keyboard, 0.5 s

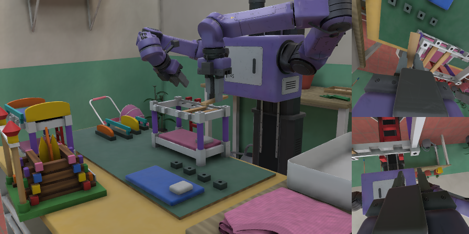R 13 191 1296, 50 66 57, -76 1 65, 36. L 115 202 1030, 2 100 2, -76 0 65, 20. Base. Camera 440, -1 25 97, 100 3 0

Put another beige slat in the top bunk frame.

R> a119 f33 w71 k21 q33 j6 x36 L> a65 w112 i2 e7 l2 x20
